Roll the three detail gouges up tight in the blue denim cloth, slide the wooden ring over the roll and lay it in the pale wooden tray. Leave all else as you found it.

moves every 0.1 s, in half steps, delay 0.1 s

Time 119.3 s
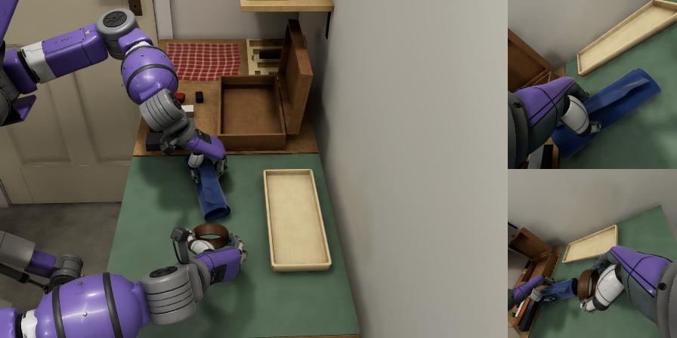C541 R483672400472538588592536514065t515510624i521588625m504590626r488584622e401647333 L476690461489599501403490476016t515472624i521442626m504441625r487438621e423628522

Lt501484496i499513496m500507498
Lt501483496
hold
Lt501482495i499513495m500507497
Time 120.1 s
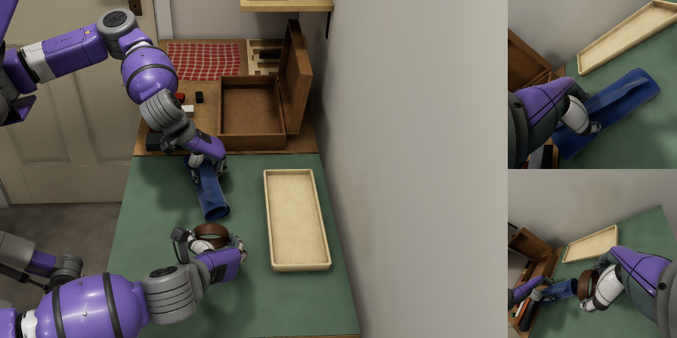C541 R483672400472538588592536514065t515510624i521588625m504590626r488584622e401647333 L476690461489599501403490476015t515473624i521443626m503442626r487438621e423628522

hold
hold
Li499514495
hold
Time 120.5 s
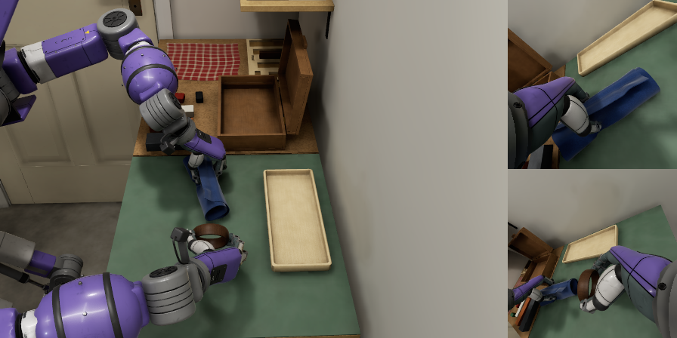C541 R483672400472538588592536514065t515510624i521588625m504590626r488584622e401647333 L476690461489599501403490476015t515473624i521443626m503443626r487438621e423628522

hold
Lm501508497
hold
hold
hold
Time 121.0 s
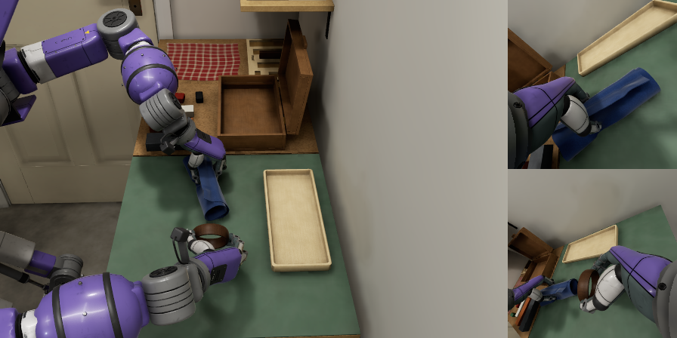C541 R483672400472538588592536514065t515510624i521588625m504590626r488584622e401647333 L476690461489599501403490476015t515473624i522444626m504443626r487438621e423628522

hold
hold
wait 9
Rt499514498i500489500
hold
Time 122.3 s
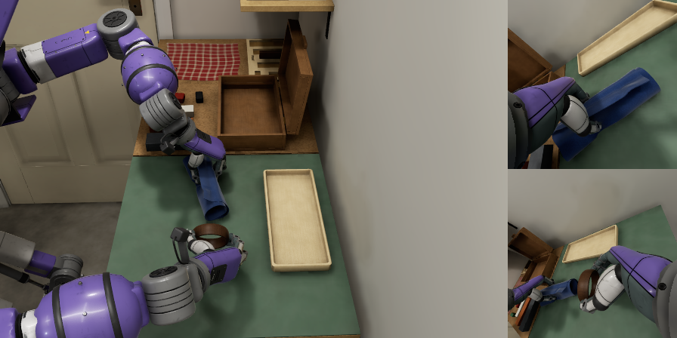C541 R483672400472538588592536514065t514510624i521588625m504590626r488584622e401647333 L476690461489599501403490476015t515473624i522444626m504443626r487438621e423628522

hold
Rt501514499
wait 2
Rt503515499
hold
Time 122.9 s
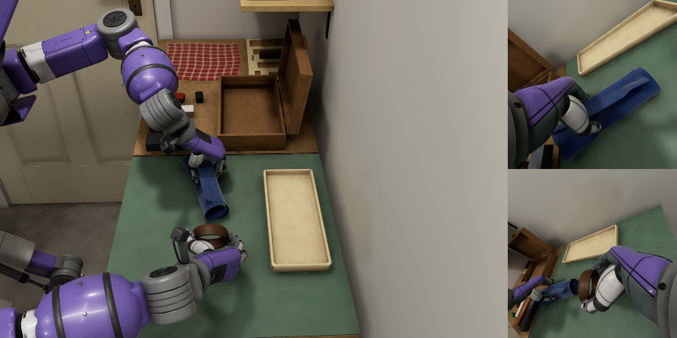C541 R483672400472538588592536514065t513509624i521588625m504591626r488584622e401647333 L476690461489599501403490476015t515473624i522444626m504443626r487438621e423628522

hold
hold
hold
hold
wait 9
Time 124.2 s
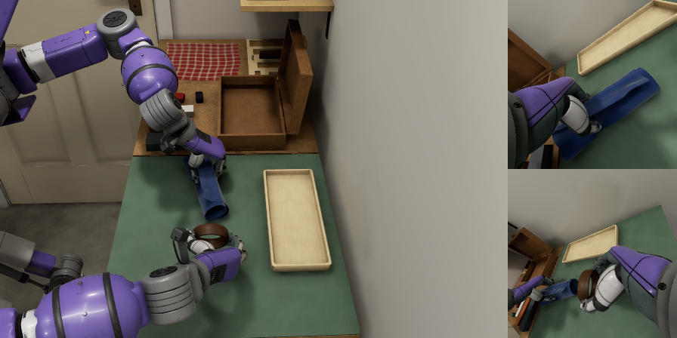C541 R483672400472538588592536514065t515509624i521588625m504590626r488584622e401647333 L476690461489599501403490476015t515473624i522444626m504443626r487438621e423628522

hold
hold
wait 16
Rt503515499i499489500m500496499
hold
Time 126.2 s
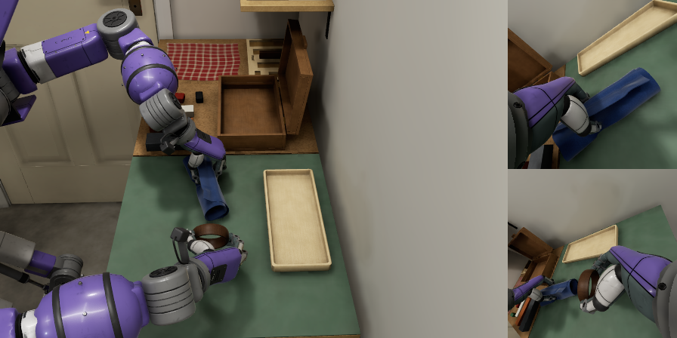C541 R483672400472538588592536514065t515509624i521588625m504590626r488584622e401647333 L476690461489599501403490476015t515473624i522444626m504443626r487438621e423628522

hold
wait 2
Rt500515499
hold
hold
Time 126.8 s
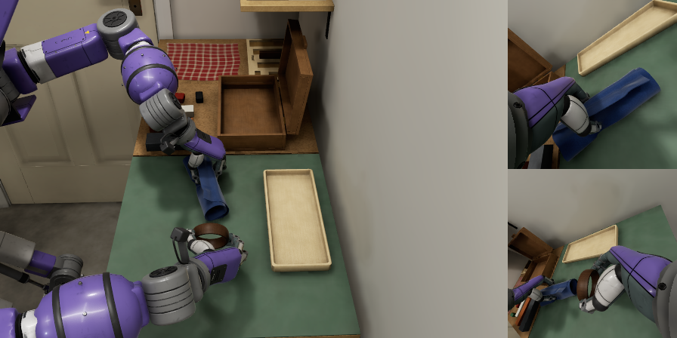C541 R483672400472538588592536514065t516509624i521588625m504590625r488584622e401647333 L476690461489599501403490476015t515473624i522444626m504443626r487438621e423628522

hold
hold
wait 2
R519500509 L500484500
R538502515 L500464500498502501500
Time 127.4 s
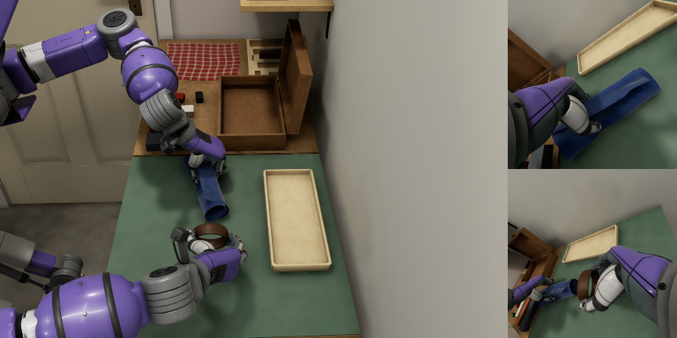C541 R483672400472538588592536514065t516509624i521588625m504590625r488584622e401647333 L476690461489599501403490476015t515473624i522444626m504443626r487438621e423628522

R547502518 L501450502492506499500
R542502514t499515499 L501448502486510498500
R525500511 L500450503483512497500e479484535
L500456503483514497500
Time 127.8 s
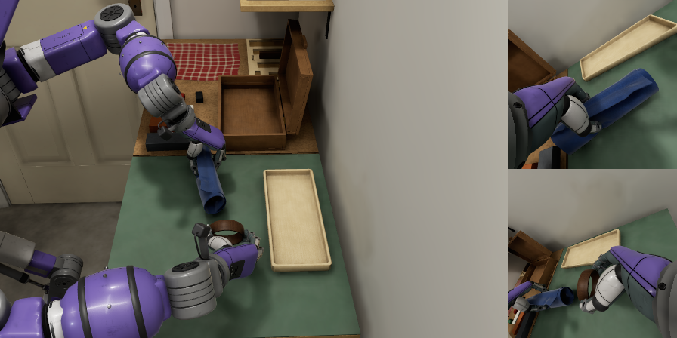C541 R491673403472538588592537514065t515509624i521588625m504590625r488584622e409648340 L476681461490599497402489481015t515473624i522444626m504444626r487438621e421625525

L500458503482514498500
R499500498 L501458502480514497500
L501466502483512497500
L501474502489510498500
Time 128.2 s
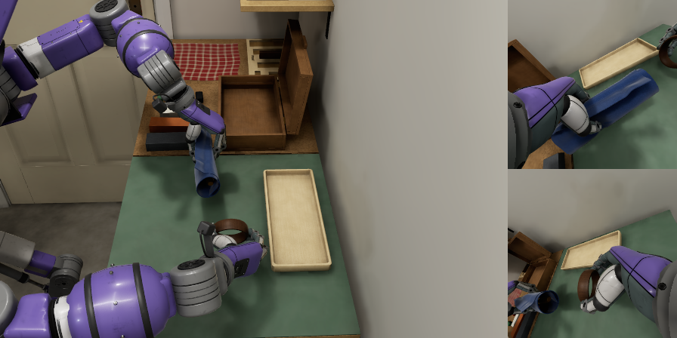C541 R492673403472538588592537514065t514509624i521588625m504590625r488584622e410648341 L476672461491598485401489492015t515473624i522444626m504444626r487438621e417624532

Rt502515499 L500482500492506499500t501487497i499510497m500505498r500499501
L500490500t500490498i499508497m500504498
hold
L500498500500502500500r500501500
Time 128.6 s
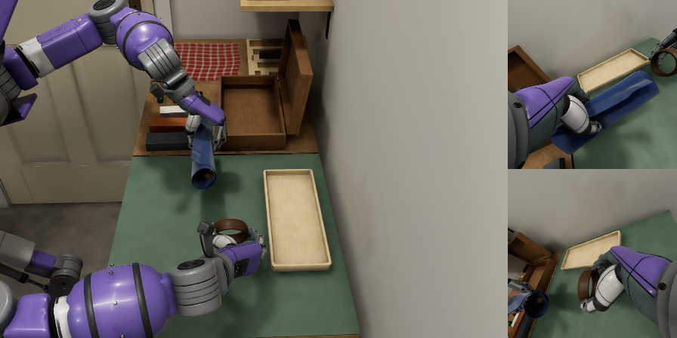C541 R492673403472538588592536514065t514509624i521588625m504590625r488584622e410648341 L476668461491597479401490497015t515474625i522444627m504444626r487437621e416625535

L500500500t501489498
hold
Lt501494499i500505499m500501500
Lt501494499m500502500r500501500
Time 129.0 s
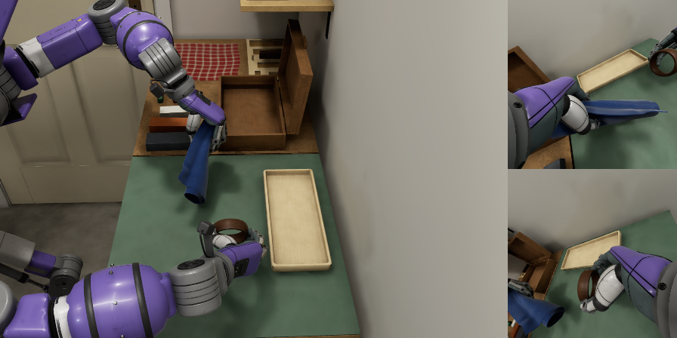C541 R492673403472538588592536514065t514509624i521588625m504590625r488584622e410648341 L476668461491597479401490498003t515466623i521449625m504447624r487438621e416625535

Lt501493498i499506498
Lt501491497i499507497m500503499
Lt501489497i499508497m500504499r500501500
Lt501488497i499509497r500502500
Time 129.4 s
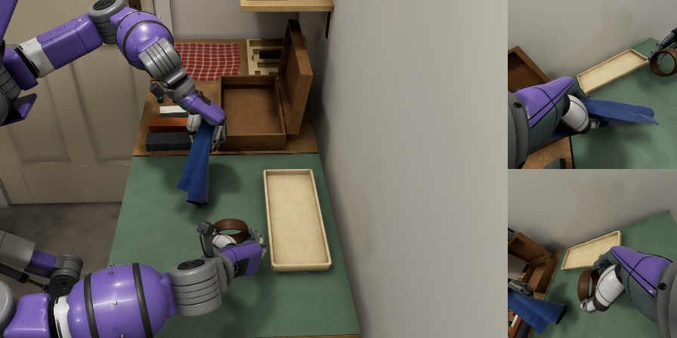C541 R492673403472538588592536514065t514509624i521588625m504590625r488584622e410648341 L476668461491597479401490498002t515466623i521450625m504449624r487439621e416625535

Lt502487496
Lt502485495i499511496m501504498
Lt502484495i499512496r501502499
hold
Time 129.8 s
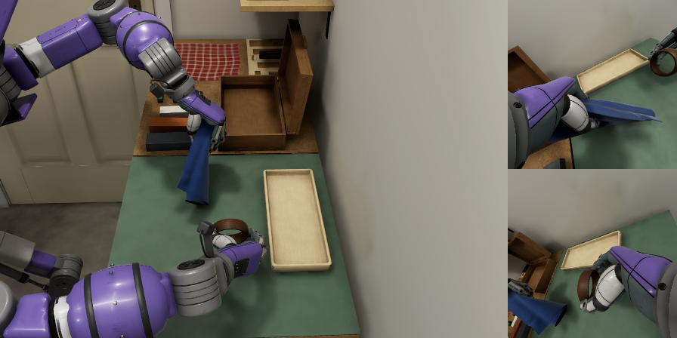C541 R492673403472538588592536514065t514509624i521588625m504590625r488584622e410648341 L476668461491597479401490498000t515465624i520450625m504450624r487440621e416625535

Lm500504499
Li500511495
Lt502483494
Lm500504498
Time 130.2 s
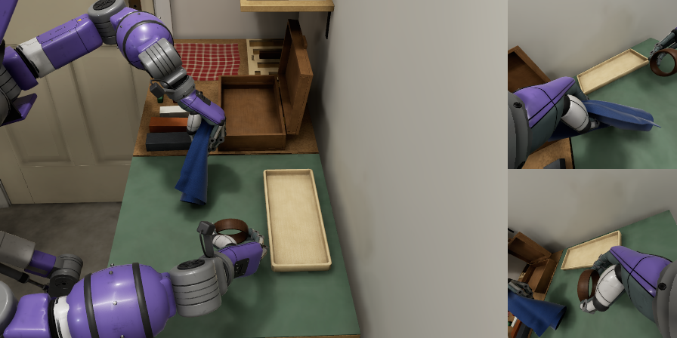C541 R492673403472538588592536514065t514509624i521588625m504590625r488584622e410648341 L476668461491597479401490498000t515466624i520451625m504451625r488442620e416625535

Lt502482494i498511495m500504498
Rt503515499
hold
hold
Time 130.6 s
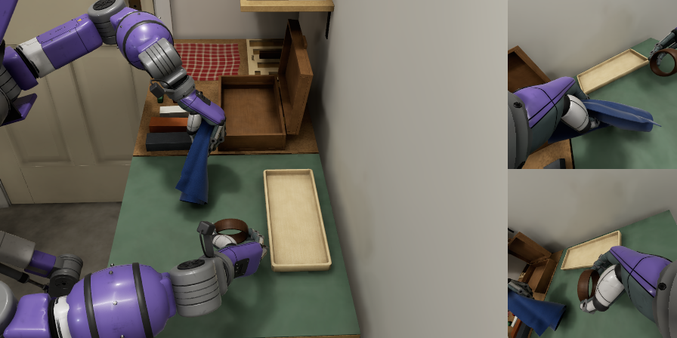C541 R492673403472538588592536514065t515509624i521588625m504590625r488584622e410648341 L476668461491597479401490498000t515465624i520450625m504452625r488442620e416625535

hold
hold
hold
hold
Rt500515499 L499502478
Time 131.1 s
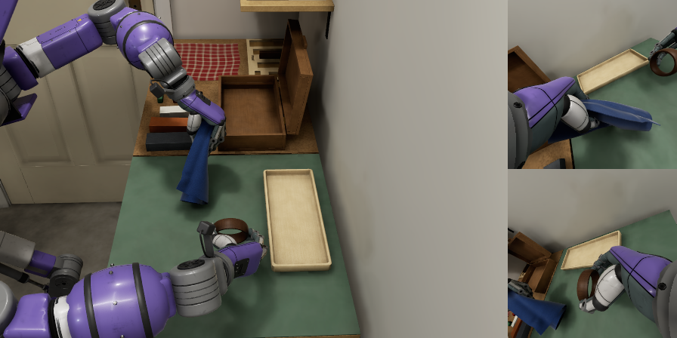C541 R492673403472538588592536514065t516509624i521588625m504590625r488584622e410648341 L476668461491597479401490498000t515465624i520450625m504452625r488442620e416625535

L497504458
L498506442e521490460
L498510442
L496520461504498499500
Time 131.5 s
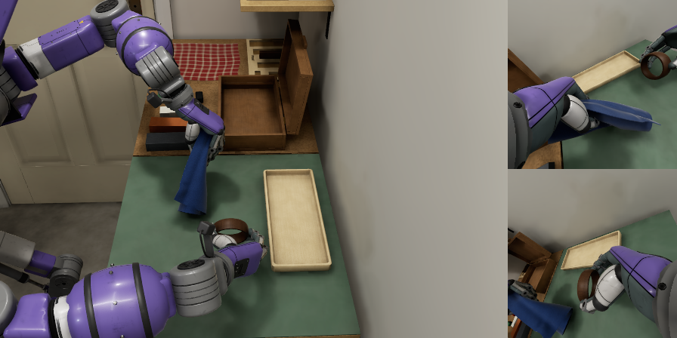C541 R492673403472538588592536514065t515509624i521588625m504590625r488584622e410648341 L476669452491597479401490498000t515465624i520450625m504452625r488442620e419624530

L495530486509498499500
L493534507512500499500
L491532521512500499500
L490530527514500499500
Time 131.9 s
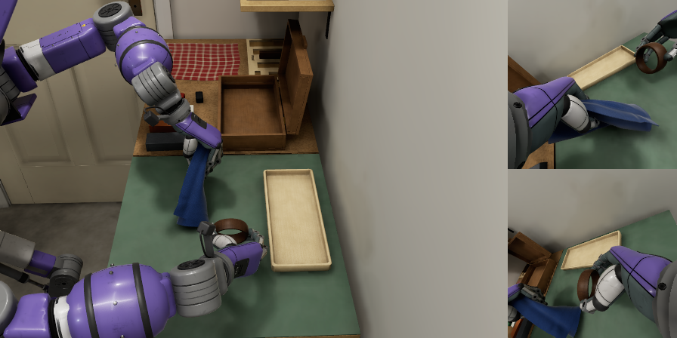C541 R492673403472538588592536514065t515509624i521588625m504590625r488584622e410648341 L474676451492599487400491497000t514465624i520450625m504452625r488442620e421625526

L489530525514500499500
L487534519514500499500
L487536517514500499500e502500496
L487534512513500498500
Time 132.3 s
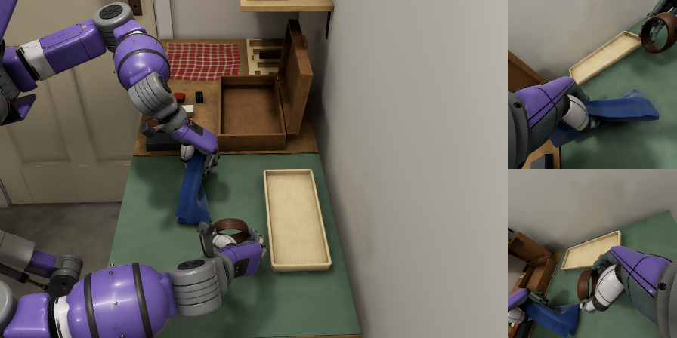C541 R492673403472538588592536514065t515509624i521588625m504590625r488584622e410647341 L472683456492600497400492496000t515465624i520450625m504451625r488442620e421626526

L487530509512500499500m501505498
L490524507507500500500
L493520507506500501500
L495518506
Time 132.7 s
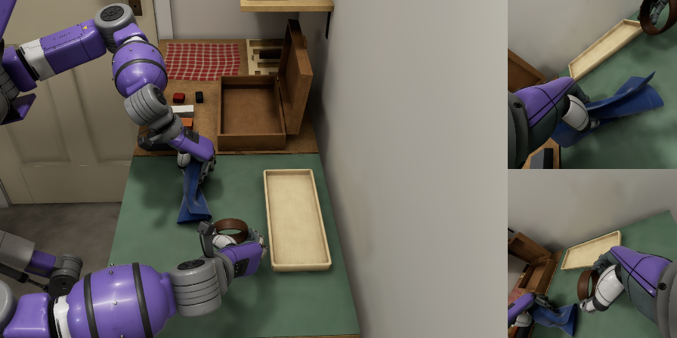C541 R492673403472538588592536514065t515509624i521588625m504590625r488584622e410647341 L470687457494600502400494495000t515465624i520450625m504451625r488442620e421626526

L495518504
hold
hold
hold
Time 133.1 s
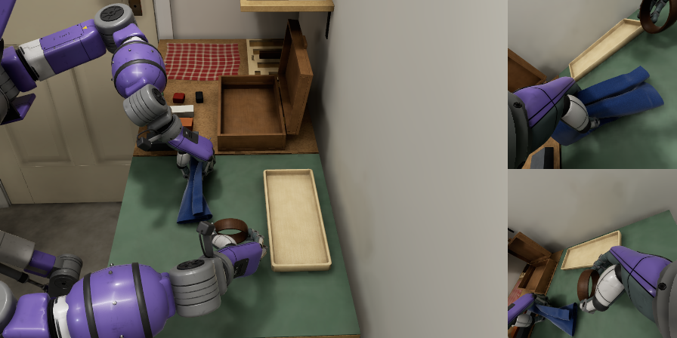C541 R492673403472538588592536514065t515509624i521588625m504590625r488584622e410647341 L470687457494600503400494495000t515465624i520450625m504451625r488442620e421626526

Rt500515499m501496500
L498518504
hold
hold
